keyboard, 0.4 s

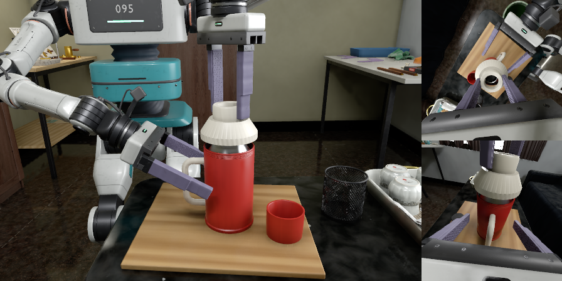R -13 274 585, 87 48 -5, -6 0 -100, 128. L 33 137 584, 0 100 0, -64 0 77, 61. Base. Camera 391, -1 32 95, 100 2 0

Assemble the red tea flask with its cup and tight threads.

R> d33 f8 s1 L> f19 x9
